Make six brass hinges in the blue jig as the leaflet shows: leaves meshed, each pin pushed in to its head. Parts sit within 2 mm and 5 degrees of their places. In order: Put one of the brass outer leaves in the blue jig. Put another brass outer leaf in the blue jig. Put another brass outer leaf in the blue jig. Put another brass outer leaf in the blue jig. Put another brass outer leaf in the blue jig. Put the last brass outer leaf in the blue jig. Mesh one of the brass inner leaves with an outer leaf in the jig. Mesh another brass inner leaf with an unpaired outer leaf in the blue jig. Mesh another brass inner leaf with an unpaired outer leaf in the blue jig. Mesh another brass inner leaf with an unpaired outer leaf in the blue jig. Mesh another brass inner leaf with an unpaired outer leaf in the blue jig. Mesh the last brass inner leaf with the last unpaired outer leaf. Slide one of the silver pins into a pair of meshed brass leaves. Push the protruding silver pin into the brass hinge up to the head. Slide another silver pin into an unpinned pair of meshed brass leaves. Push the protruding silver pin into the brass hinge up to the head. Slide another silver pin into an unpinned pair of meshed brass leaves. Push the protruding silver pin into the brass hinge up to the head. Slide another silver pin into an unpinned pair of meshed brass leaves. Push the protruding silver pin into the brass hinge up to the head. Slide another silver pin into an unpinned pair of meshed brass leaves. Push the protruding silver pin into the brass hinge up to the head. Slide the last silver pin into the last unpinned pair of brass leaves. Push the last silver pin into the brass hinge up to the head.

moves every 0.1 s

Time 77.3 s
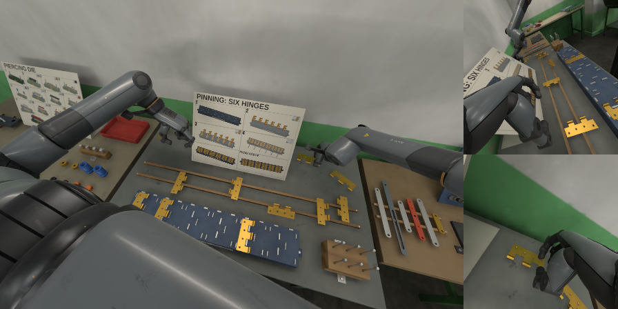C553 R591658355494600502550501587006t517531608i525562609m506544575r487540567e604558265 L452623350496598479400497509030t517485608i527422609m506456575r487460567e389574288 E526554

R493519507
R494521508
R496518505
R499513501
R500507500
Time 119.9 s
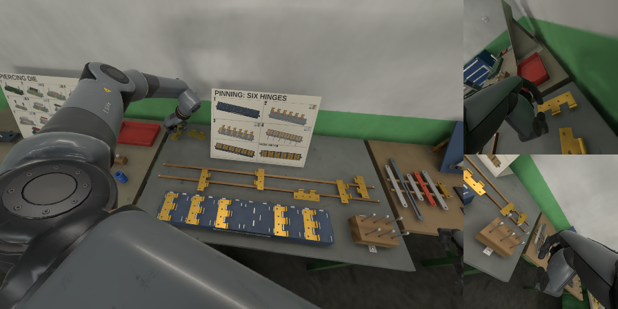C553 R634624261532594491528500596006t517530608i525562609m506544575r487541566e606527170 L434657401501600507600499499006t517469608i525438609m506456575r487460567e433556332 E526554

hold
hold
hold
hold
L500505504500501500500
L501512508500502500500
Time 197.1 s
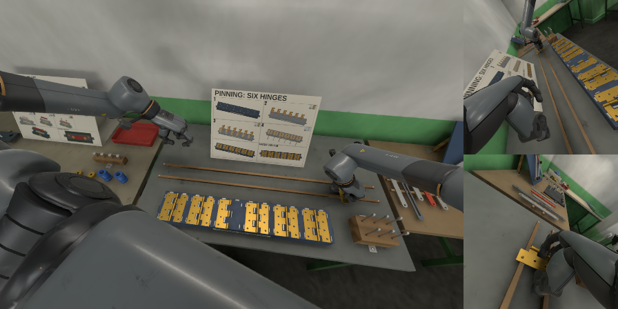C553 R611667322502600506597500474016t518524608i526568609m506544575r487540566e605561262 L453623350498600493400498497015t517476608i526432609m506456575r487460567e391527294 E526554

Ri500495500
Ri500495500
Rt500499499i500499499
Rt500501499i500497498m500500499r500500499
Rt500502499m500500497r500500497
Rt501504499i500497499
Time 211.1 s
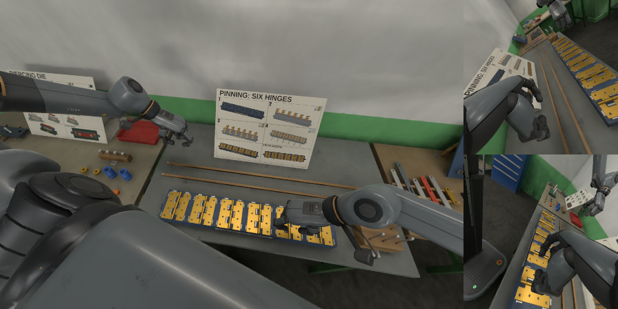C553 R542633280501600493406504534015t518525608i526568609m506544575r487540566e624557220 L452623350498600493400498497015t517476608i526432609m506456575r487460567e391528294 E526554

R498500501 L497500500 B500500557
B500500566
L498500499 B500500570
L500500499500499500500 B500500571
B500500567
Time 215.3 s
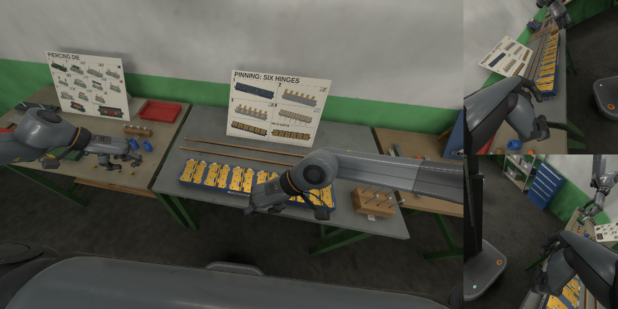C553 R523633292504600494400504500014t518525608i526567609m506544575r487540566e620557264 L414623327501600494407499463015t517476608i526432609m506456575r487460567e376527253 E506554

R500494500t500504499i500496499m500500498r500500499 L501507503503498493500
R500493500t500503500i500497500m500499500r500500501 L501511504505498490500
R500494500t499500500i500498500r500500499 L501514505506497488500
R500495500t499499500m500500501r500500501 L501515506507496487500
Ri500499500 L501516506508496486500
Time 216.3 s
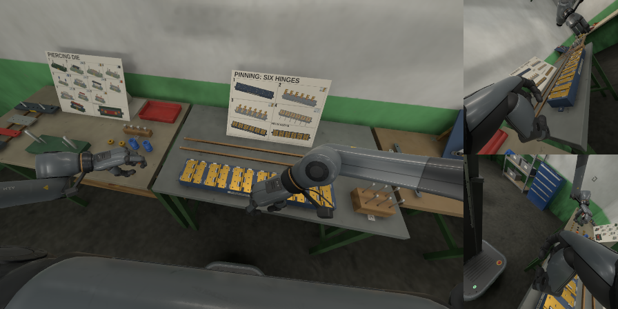C553 R523630292504600494400504500007t518529607i525562609m506544574r487540566e620555263 L417637334543588520422547459015t517476608i526432609m506456575r487460567e373545256 E506554

L501517505508496488500
L502516504507497490500
L502512503505498493500
L501507502503499496500
hold
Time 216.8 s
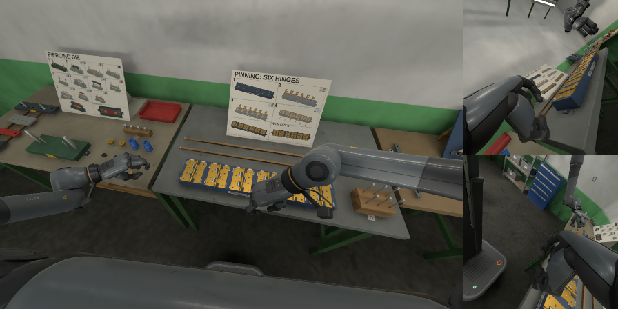C553 R523630292504600494400504500008t517529608i525563609m506544575r487540567e620555263 L418644336556577531433564462015t517476608i526432609m506456575r487460567e374557258 E506554

hold
hold
hold
R499499500500499501500
R498498502501498502500
R498498504501497503500e501507497
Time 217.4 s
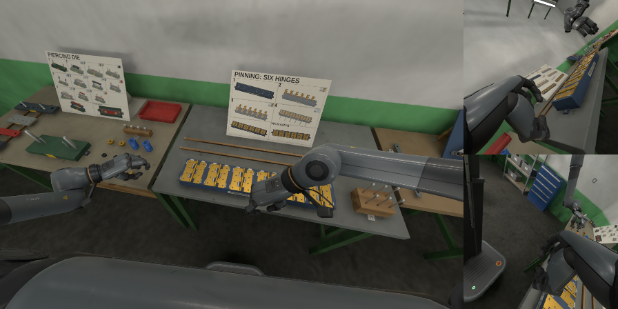C553 R522629293503600495400503498008t517529608i525563609m506544575r487540567e620555263 L418644336556577531433564462015t517476608i526432609m506456575r487460567e374558258 E506554

R497497505501495505500e502513494
R497495506502494507500e501516492
R497493508503493509500e501518490
R497492511504493511500e501520488
R499491514505493512500e500522486
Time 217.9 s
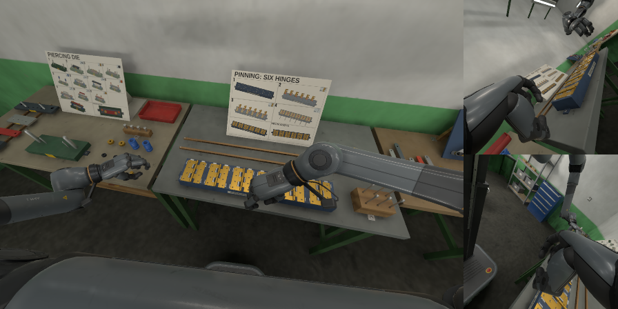C553 R520626297489599499401489487008t517529608i525563609m506544575r487540567e621564259 L418644336556577531433564462015t517476608i526432609m506456575r487460567e373557258 E506554

R502490516506493514500e500525482
R506489518508494516500e500524479
R512489521510496518500e500524474
R518488523513498518500e499524471
R526488523515500518500e498523467
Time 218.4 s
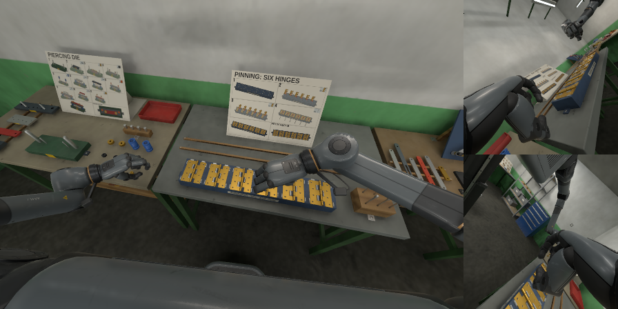C553 R524620308460591513410464474008t517529608i525563609m506544575r487540567e621577247 L418644336556577531433564462015t517476608i526432609m506456575r487460567e374558258 E506554

R534488523517502518500e497521464
R543489523519505518500e496519461 L500500500
R551491521521508516500e494517459
R560492517523511513500e494512457
R568493511524514511500e493507456
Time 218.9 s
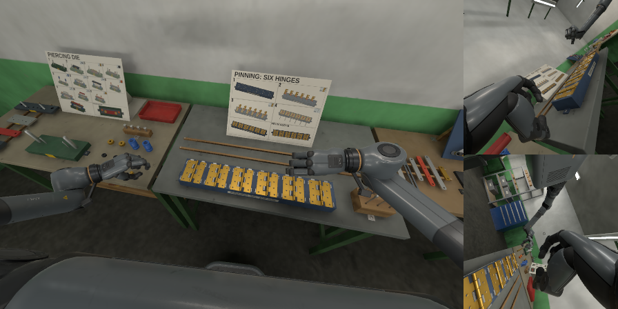C553 R544614319440568543420450467008t517529608i525563609m506544575r487540567e618586226 L418644336556577531433564462015t517476608i526432609m506456575r487460567e373558258 E506554

R573494504524516508500e492504456
R576494498524517504500e491501458
R577493491523518501500e491498460
R575492485521518498500e490495462
R572491481520518496500e490493465
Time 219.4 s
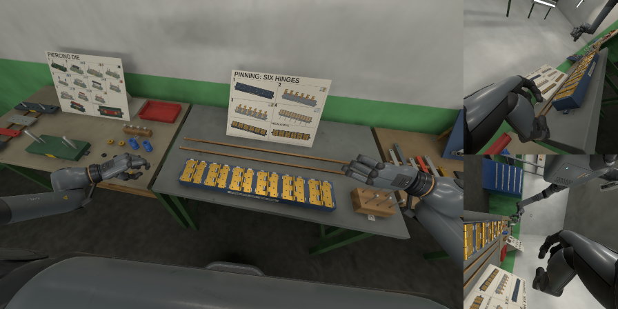C553 R589608318457533584413459472008t517529608i525563609m506544575r487540567e613586204 L418644336556577531433564462015t517476608i526432609m506456575r487460567e373558258 E506554

R565490478518517495500e491492470
R557490476515515494500e491492473
R549490477513513493500e492492478
R539491480510511494500e494493483
R529493484507508495500e495494487
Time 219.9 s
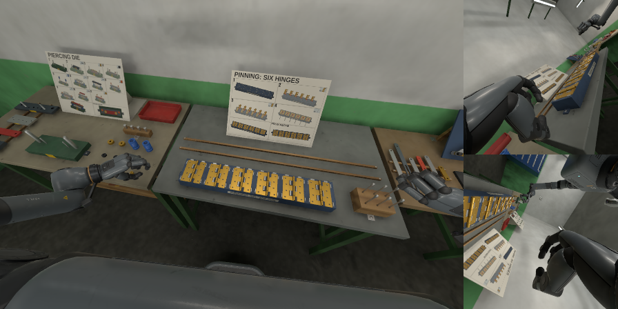C553 R619602306484511598404475487008t517529608i525563609m506544575r487540567e609581191 L418644336556577531433564462015t517476608i526432609m506456575r487460567e373558258 E506554

R518495489505506497500e497496491
R509497495e498498496
hold
hold
R499501500500500500500
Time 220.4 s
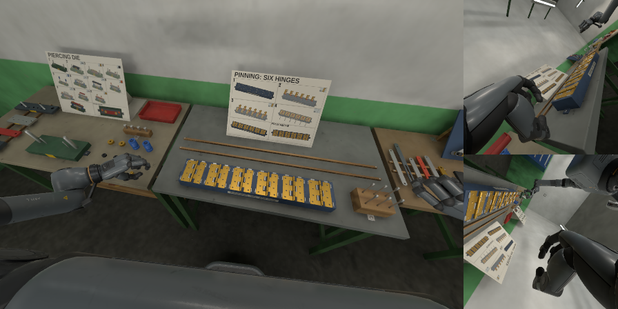C553 R624600303489507599403479491008t517529608i525563609m506544575r487540567e608580188 L418644336556577531433564462015t517476608i526432609m506456575r487460567e373558258 E506554

hold
R501502500
R503507500
R506515499
R511525498
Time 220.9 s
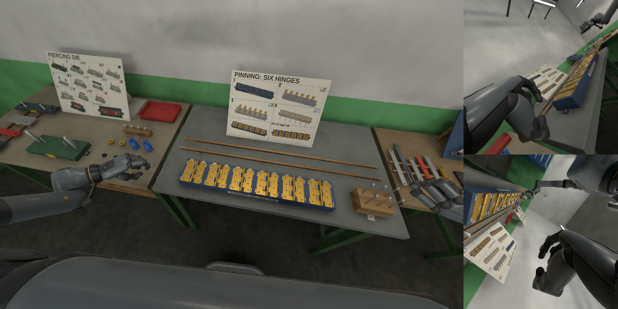C553 R626605303489507599403479491008t517529608i525563609m506544575r487540567e608581190 L418644336556577531433564462015t517476608i526432609m506456575r487460567e374558258 E506554

R515535498
R518542498
R520546497
R520548497
R518545498
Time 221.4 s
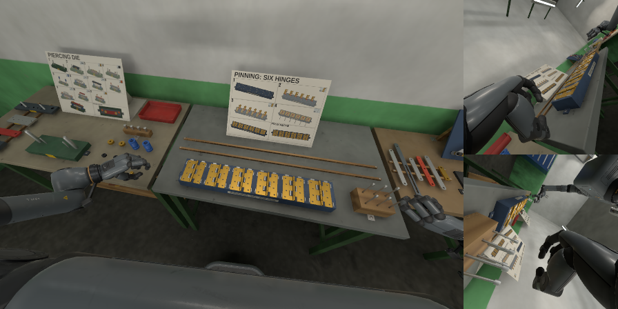C553 R636629301488507599403478490008t517529608i525563609m506544575r487540567e609590201 L418644336556577531433564462015t517476608i526432609m506456575r487460567e373558258 E506554

R517540498
R514532498
R509522499
R505512500
hold
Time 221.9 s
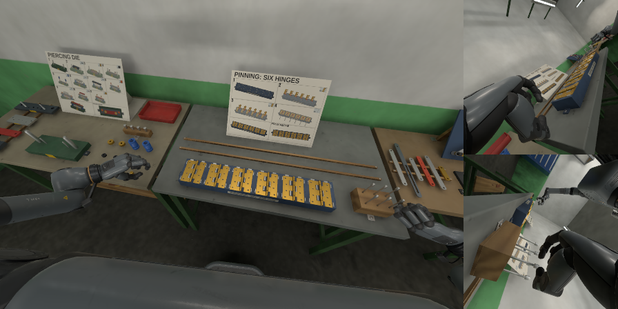C553 R641641300489507599403478490008t517529608i525563609m506544575r487540567e609596215 L418644336556577531433564462015t517476608i526432609m506456575r487460567e373558258 E506554

hold
hold
hold
hold
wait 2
R500500502500500499500
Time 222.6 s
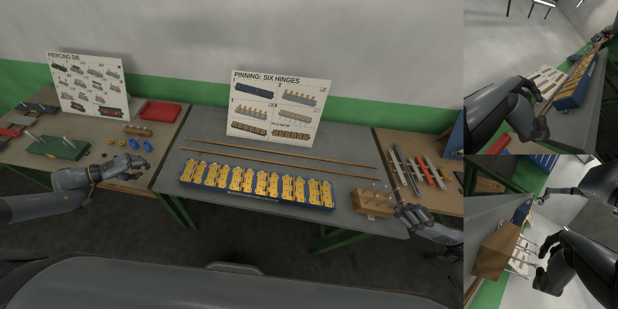C553 R641641300489507599403479491008t517529608i525563609m506544575r487540567e609596215 L418644336556577531433564462015t517476608i526432609m506456575r487460567e373558258 E506554

R499500504
R499500506
R499500508
R499500507
R499500505
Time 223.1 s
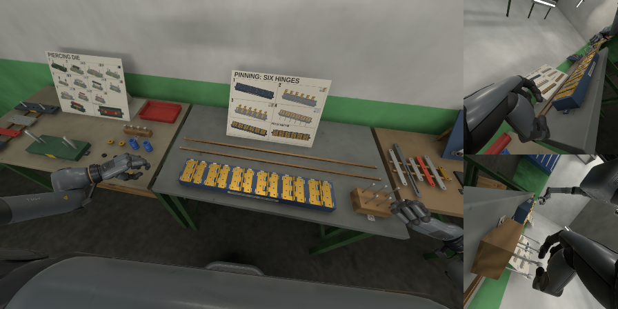C553 R641641303489507599403479491008t517529608i525563609m506544575r487540567e609597217 L418644336556577531433564462015t517476608i526432609m506456575r487460567e373558258 E506554

hold
hold
hold
Rt500505500i500495500
hold
Ri500495500
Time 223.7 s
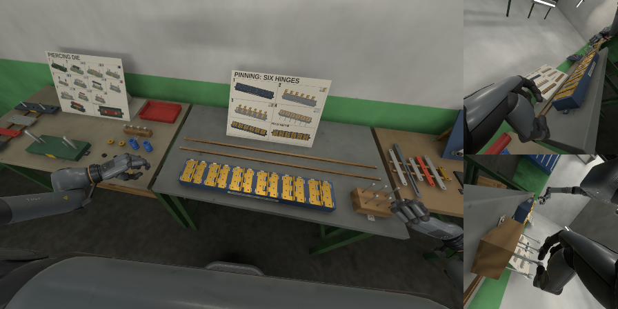C553 R641641304489507599403479491002t517533608i525560609m506544575r487540567e609597217 L418644336556577531433564462015t517476608i526432609m506456575r487460567e373558258 E506554

Rt500502500i500495500
Rt500502500i500495500
Rt500503500i500495500
Rt500500499i500499499
Rt501502498i500498498m500500498r500500498
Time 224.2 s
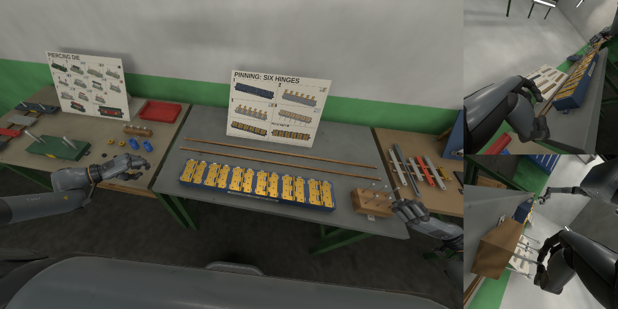C553 R641641304489507599403479491000t517535608i525555609m506544575r487540567e609597217 L418644336556577531433564462015t517476608i526432609m506456575r487460567e374558258 E506554

Rt501505496i500495496m500500497r500500497
Rt501506497
Rt501506498i500493497m500500497r500500497
Rm500500497r500500497
Rm500500497r500500497
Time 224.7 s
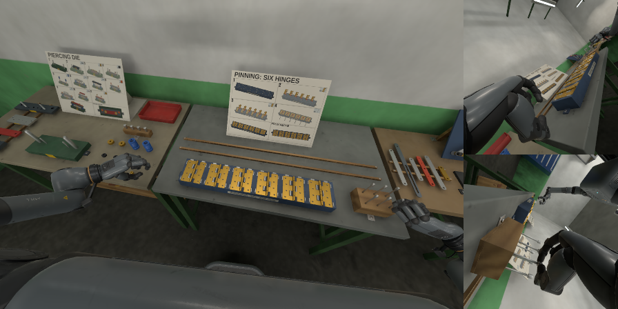C553 R641641304489507599403479491000t517535607i525554609m506544570r487541562e609597217 L418644336556577531433564462015t517476608i526432609m506456575r487460567e373558258 E506554

Rt501507497m500500497r500500497
hold
R500498500m500500497r500501497
R500493500
R500485500m500500497r500501498
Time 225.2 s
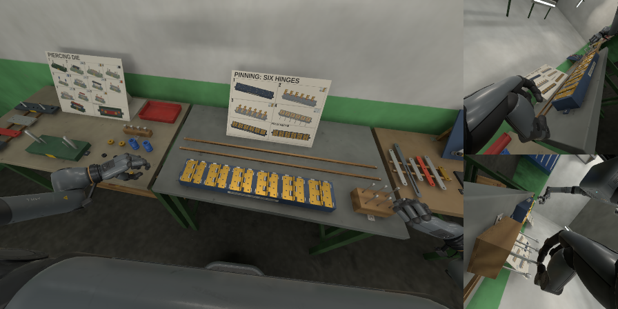C553 R640640304489507599403479491000t517535607i525554609m506544567r487541558e610596216 L418644336556577531433564462015t517476608i526432609m506456575r487460567e373558258 E506554

R500478499
R498474498m500501498r500501499
R495475496
R487480491501499499500
R475486486502497497500
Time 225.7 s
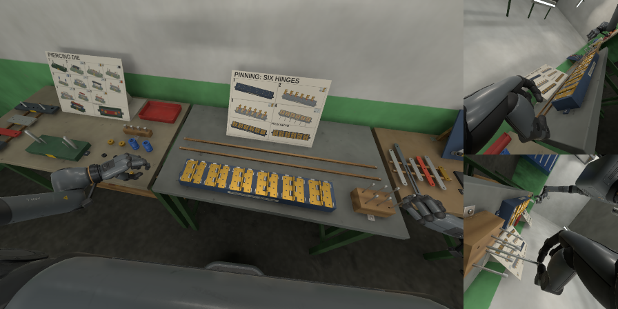C553 R638628302489508599402480490000t517536607i525554609m506545564r486542557e610591205 L418644336556577531433564462015t517476608i526432609m506456575r487460567e373558258 E506554

R464493484503494494500
R457498486505491490500
R454502489506489488500
R452504491507488488500
R450504492507488487500
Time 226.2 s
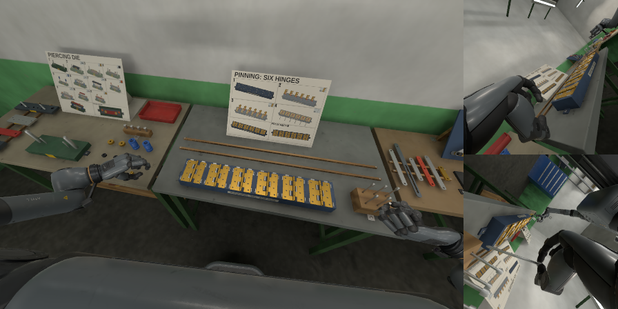C553 R612627295472502596404502472000t517536607i525554609m506545564r486542557e606587192 L418644336556577531433564462015t517476608i526432609m506456575r487460567e373558258 E506554

R448504493506488487500
R447504494506488487500
R446505495506488488500
R446506496506489488500
R447506497505489488500
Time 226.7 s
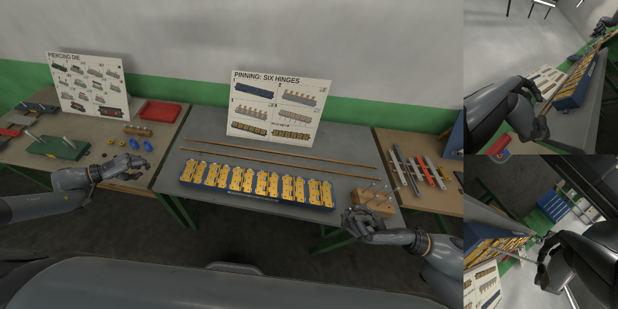C553 R583630292453500588415528455000t517536607i525554609m506545564r486542557e603586186 L418644336556577531433564462015t517476608i526432609m506456575r487460567e374558258 E506554

R447506497505489488500
R447506497505489489500t502506498i500493495m500500499
R446507498505489489500
R446507499505489489500
R447508499505490489500
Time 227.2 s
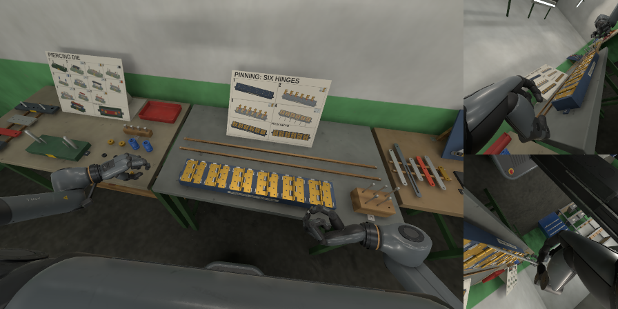C553 R556633291438503579431546444000t517536607i525554609m506545563r486542557e602586186 L418644336556577531433564462015t517476608i526432609m506456575r487460567e374558258 E506554

R447508500505490488500
R446508500505490488500
R446509501505489488500
R447510501504489488500
R447510502504489488500
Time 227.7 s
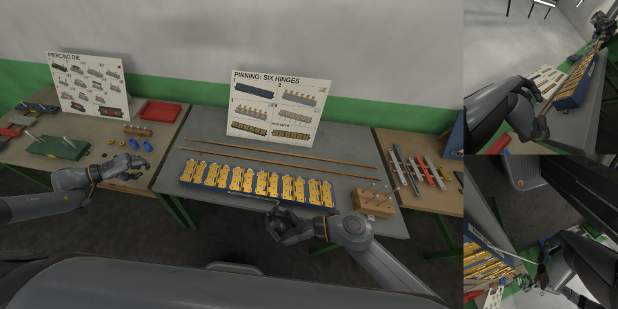C553 R524638291425512565457566439000t517536607i525554609m506545563r486542557e606592198 L418644336556577531433564462015t517476608i526432609m506456575r487460567e374558258 E506554

R447510502505489488500
R447511502505489487500
R447512503505489487500e487529548
R447512504505488487500e478531549
R448512504505488486500e472529551
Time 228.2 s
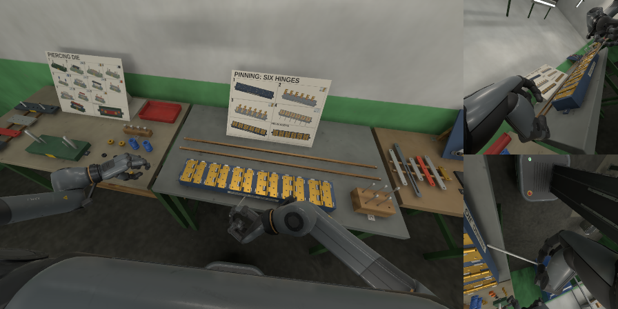C553 R495644293417523550486579441000t517536607i525554609m506545563r486542557e601606221 L418644336556577531433564462015t517476608i526432609m506456575r487460567e373558258 E506554

R451511505506488485500e468524550
R453512505506488486500
R455511505506488486500
R459511505506488486500
R462511505506488486500
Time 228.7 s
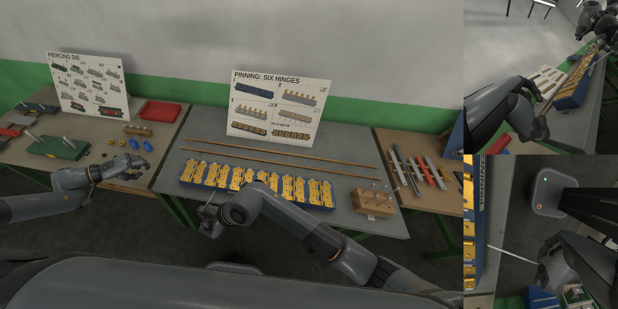C553 R470651295415539535519585452000t517536607i525554609m506545563r486542557e583615247 L418644336556577531433564462015t517476608i526432609m506456575r487460567e374558258 E506554

R466511506506488486500
R470510506506488486500
R472508506505489487500
R474507507505490489500e467489535
R479506507504493492500e475486531
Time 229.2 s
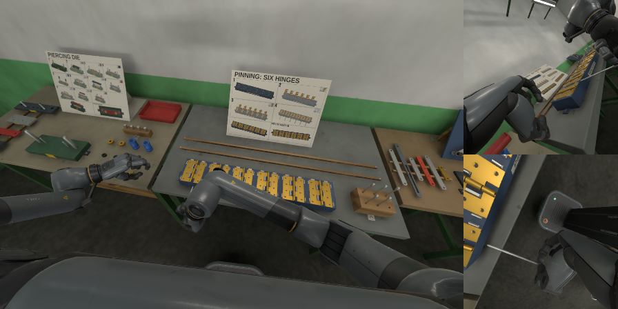C553 R455657299420555524547582467000t517536607i525554609m506545563r486542557e564613267 L418644336556577531433564462015t517476608i526432609m506456575r487460567e374558258 E506554

R487504506502496496500e484488522
R493501504500498498500e492493512
hold
hold
hold
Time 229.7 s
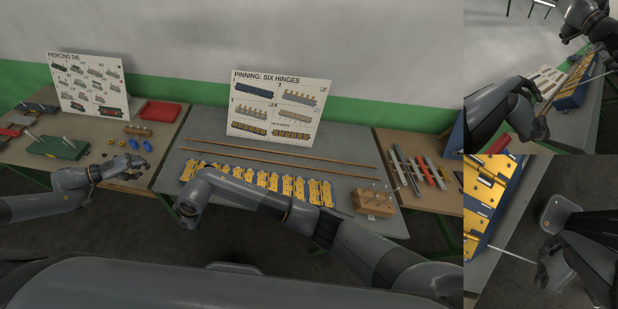C553 R452657300421558522550581469000t517536607i525554609m506545563r486542557e559609273 L418644336556577531433564462015t517476608i526432609m506456575r487460567e373558258 E506554

hold
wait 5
R500501500
R501502500e502497504
R501502500e503495507
R501501502e503494508
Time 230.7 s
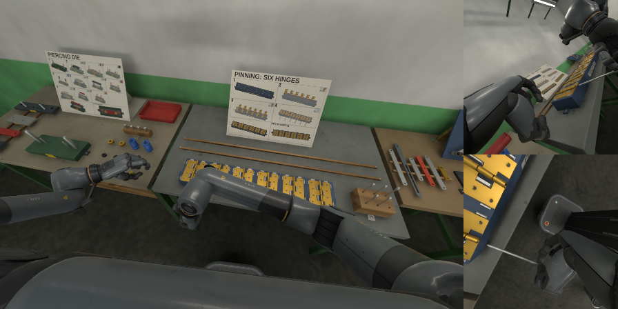C553 R453658300421557522550581469000t517536607i525554609m506545563r486542557e560608274 L418644336556577531433564462015t517476608i526432609m506456575r487460567e374558258 E506554

R501500503e502495507
R501500503
R501500503
R501500503
R501500504
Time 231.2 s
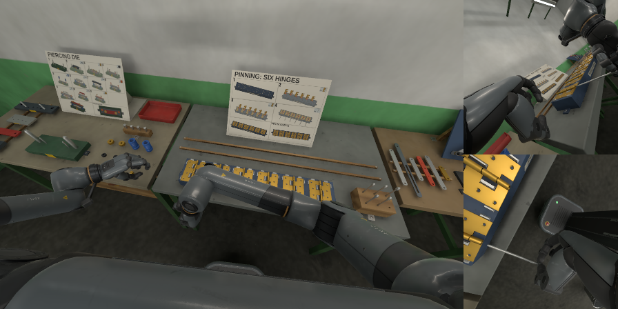C553 R453658302421557522550581469000t517536607i525554609m506545563r486542557e560607276 L418644336556577531433564462015t517476608i526432609m506456575r487460567e374558258 E506554

R501500504
R501500503
R501500503
R501499503
R500499502
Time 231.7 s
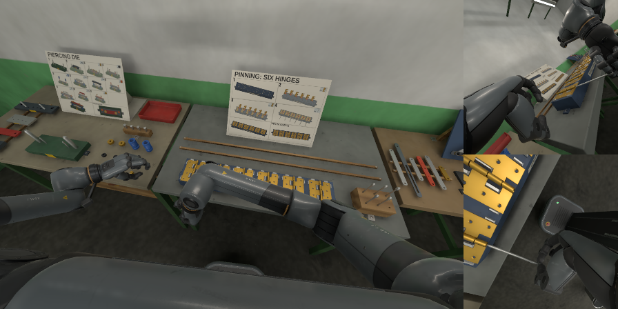C553 R453658304421557522550581469000t517536607i525554609m506545563r486542557e560606277 L418644336556577531433564462015t517476608i526432609m506456575r487460567e374558258 E506554

R501500502
R501500503
R501500503
hold
hold
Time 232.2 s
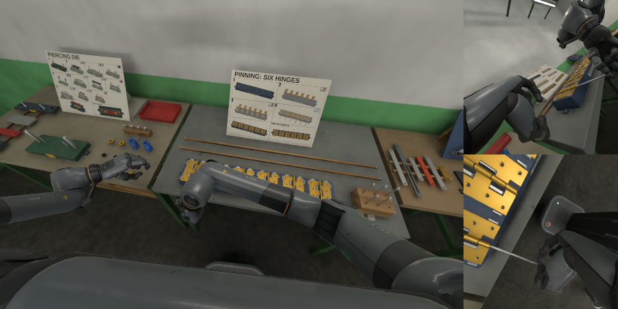C553 R454658305421557522550581469000t517536607i525554609m506545563r486542557e560606277 L418644336556577531433564462015t517476608i526432609m506456575r487460567e374558258 E506554

hold
R501500503
R501500507
R502499514
R503499518
R504499521
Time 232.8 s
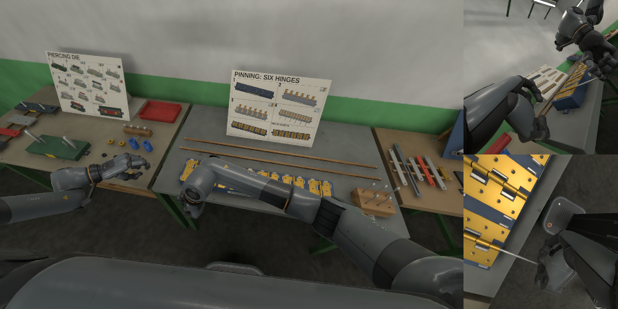C553 R454658310421558522550581469000t517536607i525554609m506545563r486542557e560605279 L418644336556577531433564462015t517476608i526432609m506456575r487460567e374558258 E506554

R504499522499501500500
R504499523t501505498i500492494
R504499522
R504499521500500501500
R503499520
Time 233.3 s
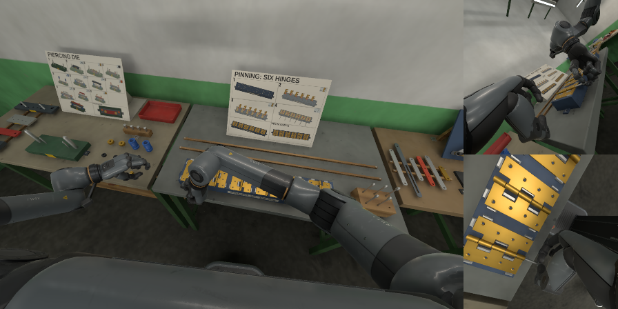C553 R457658322421558522550580467000t517535607i525554609m506545563r486542557e559602282 L418644336556577531433564462015t517476608i526432609m506456575r487460567e374558258 E506554

R503500515
R502499510500500500500
hold
hold
R500500500
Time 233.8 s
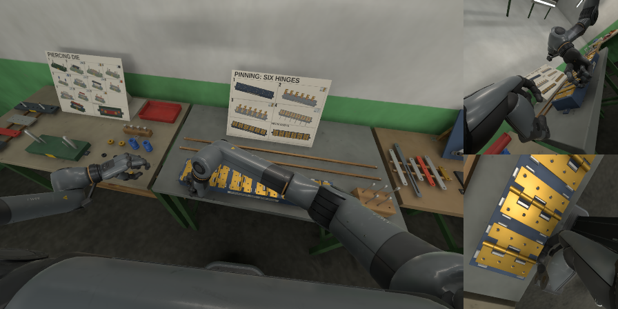C553 R458658327421557522549580467000t517535607i525554609m506545563r486542557e558601283 L418644336556577531433564462015t517476608i526432609m506456575r487460567e374558258 E506554

hold
hold
Rt501504499i500494496
Rt500501500i500498499
Rt500499500i500501500
Rt500498500i500501500
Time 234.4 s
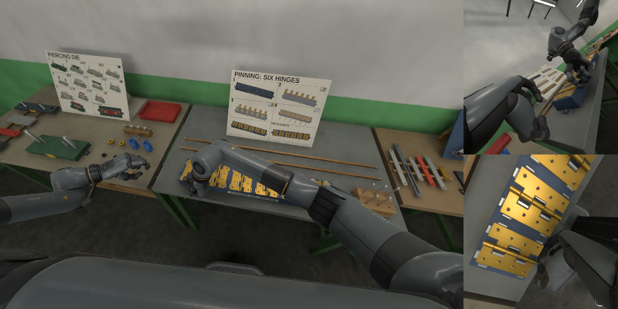C553 R458658327421557522549580467000t517535607i525554609m506545563r486542557e558601283 L418644336556577531433564462015t517476608i526432609m506456575r487460567e373558258 E506554

Rt500498500i500502500
Rt500497500i500503500
Rt500496500i500504500
Rt500498500
Ri500504500m500499504r500499503
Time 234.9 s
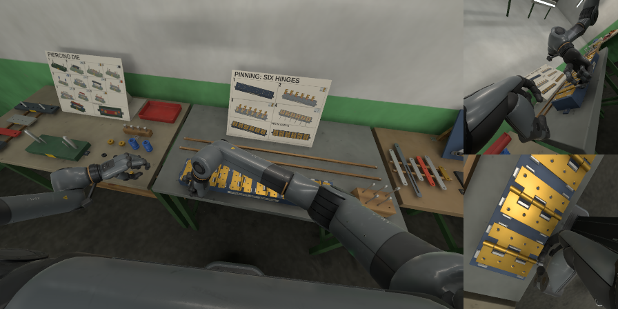C553 R458658327421557522549581467004t517531607i525559609m506545563r486542557e558601283 L418644336556577531433564462015t517476608i526432609m506456575r487460567e374558258 E506554

Rm500498507r500498506
R500500499m500498507r500498507
R499500494m500500506r500499506
R498500489m500501505r500500504
R495497490
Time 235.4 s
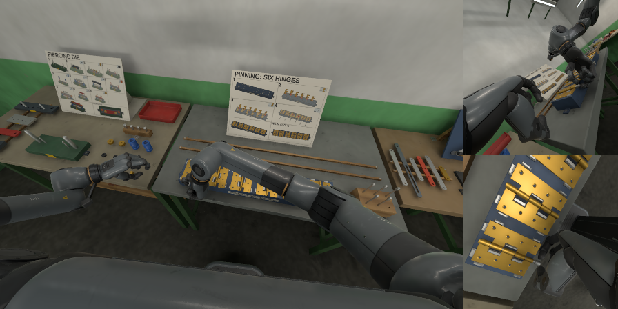C553 R457658324421557522549581467005t517531607i525561609m506543572r487540565e558601283 L418644336556577531433564462015t517476608i526432609m506456575r487460567e374558258 E506554

R492494495
R492493500m500500501e492499500
R495495505e492499501
R497497506
R500499506
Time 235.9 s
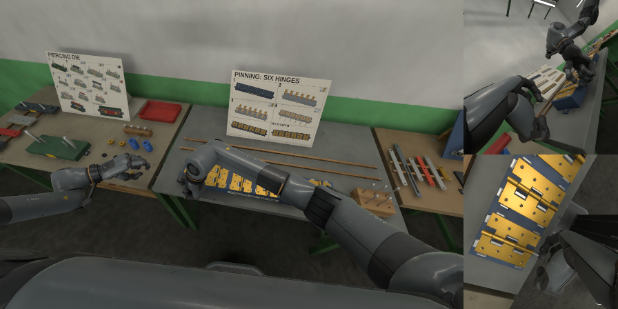C553 R454655325421557522549580467005t517531607i525561609m506544575r487540566e555601283 L418644336556577531433564462015t517476608i526432609m506456575r487460567e374558258 E506554

R501500505
R501500504
hold
hold
Ri500499499
hold
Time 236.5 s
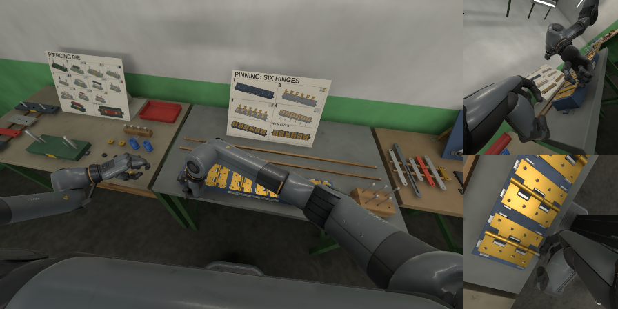C553 R454655326421557522549580467005t517531607i525562609m506544575r487540566e555601284 L418644337556577531433564462015t517476608i526432609m506456575r487460567e374558258 E506554

R503500503t500498500i500501499
R506499501500500500500
R511498498499501501500t500499500i500501500
R520496493498503503500
R528494489497505506500
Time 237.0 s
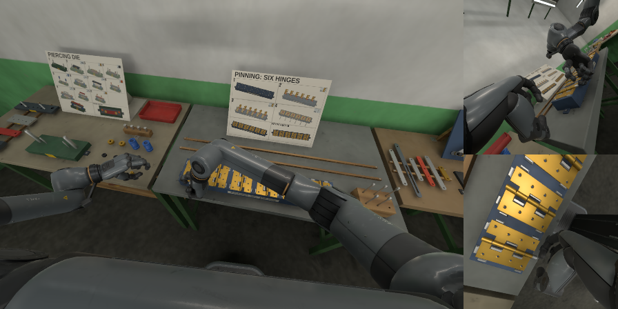C553 R457654325421557522548581465007t517530607i525563609m506544575r487540566e561602282 L418644336556577531433564462015t517476608i526432609m506456575r487460567e374558258 E506554

R535493486495508509500
R539492485494510511500
R542493485493511513500e545512461
R545494486492511513500e544510456
R548495485492511513500
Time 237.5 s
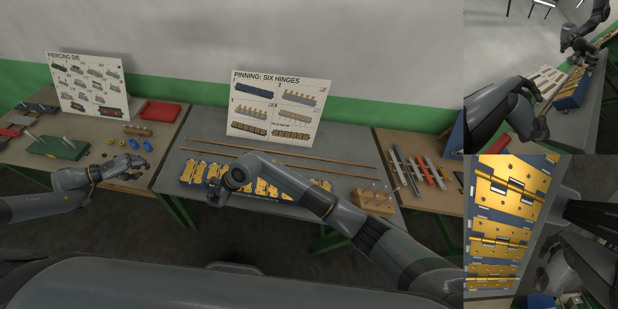C553 R477650318416544531525583451007t517530607i525563609m506544575r487540566e584607265 L418644336556577531433564462015t517476608i526432609m506456575r487460567e374558258 E506554

R550494486493510513500
R552494487494510513500
R553495487494511512500
R552496487494510512500
R552496488494510512500e522487449
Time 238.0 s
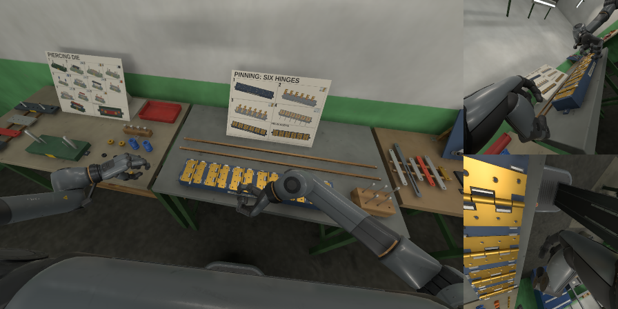C553 R506646310415529544494578438007t517530607i525563609m506544575r487541566e604603239 L418644336556577531433564462015t517476608i526432609m506456575r487460567e373558258 E506554

R553496489494510512500e517486450
R553496489494510511500e513485454
R553497490494509511500
R553497490495509511500
R554497491495510511500
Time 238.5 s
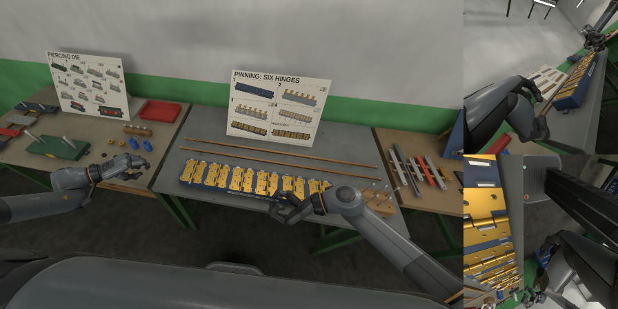C553 R532644304419519555470568433007t517530607i525563609m506544575r487541566e611595215 L418644336556577531433564462015t517476608i526432609m506456575r487460567e373558258 E506554

R554497491494510511500
R554498492494510511500
R553498492495510511500
R554498492495510512500
R554498493494510512500
